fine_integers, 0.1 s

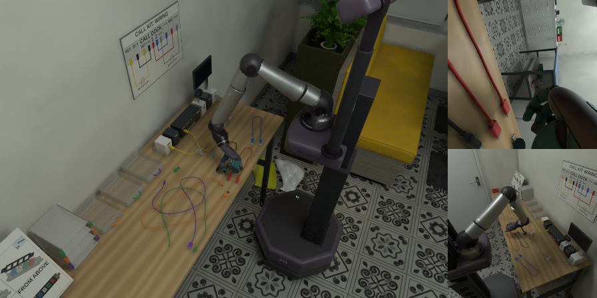R 344 305 865, -10 65 -75, -99 -11 4, 14, tips 17 26 107, 18 68 108, 6 43 75, -10 40 66, -22 39 59. Base. Camera -123 1251 2112, 32 -62 -72, -88 -47 0
34364,30520,86462,-19134,17479,7587,1421,1724,2621,10657,1773,6754,10768,616,4329,7460,-984,4006,6574,-2155,3884,5931,0,0,0

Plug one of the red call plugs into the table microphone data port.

34702,30457,85185,-19129,17482,7581,1442,1728,2598,10667,1772,6768,10775,616,4331,7471,-986,4012,6563,-2135,3884,5919,27,-5,0
